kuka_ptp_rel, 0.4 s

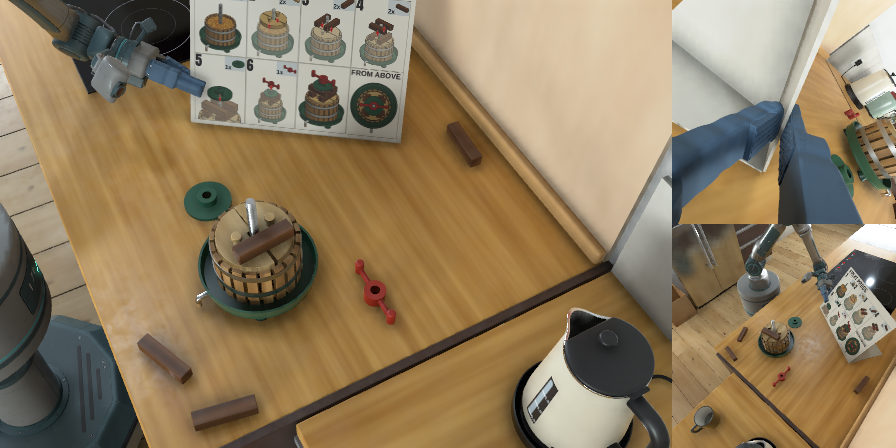R joints -44 32 122 -98 67 -58, 559 197 68, 84 -46 -30, -28 -82 50, 3. Torso joints 113. Base. Camera 549 -942 1166, 14 56 -81, 97 -24 1

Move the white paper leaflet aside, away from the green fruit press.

PTP_REL {A1 0.04, A2 -0.03, A3 -0.02, A4 0.12, A5 -0.18, A6 -0.10}
GRIP(34.0)
